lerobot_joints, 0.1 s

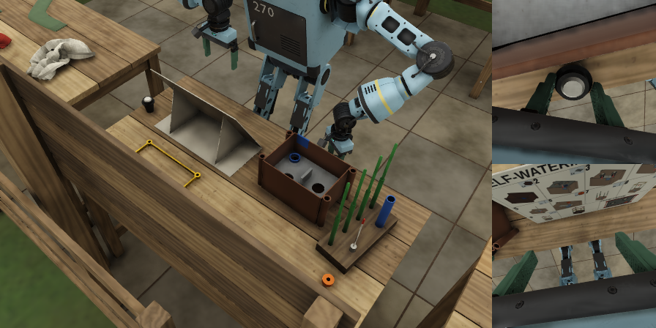R joints 119 19 -98 111 -77 82 -90, 364 -27 359, 0 0 -100, 0 -100 0, 110. L joints 78 81 -113 120 57 -53 22, 253 411 64, -1 1 -100, -49 -87 0, 49. Torso joints 494. Base. Camera 1226 792 1195, -50 -41 -76, -63 77 0
{"right_j1.pos": 118.9, "right_j2.pos": 19.1, "right_j3.pos": -97.6, "right_j4.pos": 111.4, "right_j5.pos": -77.0, "right_j6.pos": 82.5, "right_j7.pos": -89.6, "right_grip.pos": 100, "left_j1.pos": 77.5, "left_j2.pos": 81.2, "left_j3.pos": -112.9, "left_j4.pos": 120.3, "left_j5.pos": 57.1, "left_j6.pos": -53.0, "left_j7.pos": 22.0, "left_grip.pos": 45, "t1.pos": 494.3, "forward.pos": 0.0, "left.pos": 0.0, "turn_left.pos": 0.0}

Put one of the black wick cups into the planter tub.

{"right_j1.pos": 118.9, "right_j2.pos": 19.1, "right_j3.pos": -97.6, "right_j4.pos": 111.4, "right_j5.pos": -77.0, "right_j6.pos": 82.5, "right_j7.pos": -89.6, "right_grip.pos": 100, "left_j1.pos": 77.5, "left_j2.pos": 81.1, "left_j3.pos": -112.8, "left_j4.pos": 120.3, "left_j5.pos": 57.1, "left_j6.pos": -53.0, "left_j7.pos": 22.1, "left_grip.pos": 33, "t1.pos": 494.3, "forward.pos": 0.0, "left.pos": 0.0, "turn_left.pos": 0.0}
